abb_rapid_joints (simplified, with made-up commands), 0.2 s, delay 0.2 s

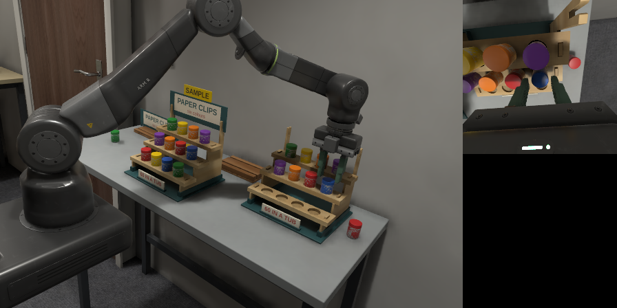R joints 32 57 51 0 73 -33, 590 -404 966, 0 0 -100, 2 -100 0, 40. Torso joints 486. Base. Camera -256 -732 1358, 73 57 -38, 64 -76 9
MoveAbsJ [31.7,56.5,50.6,0.1,72.8,-32.8], v10, fine, tool0;
g_MoveTo 39.8;
Set_torso [485.9];
Set_base [0.0,0.0,0.0];

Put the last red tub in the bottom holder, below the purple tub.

MoveAbsJ [35.6,58.2,42.9,2.4,76.7,-43.6], v200, fine, tool0;
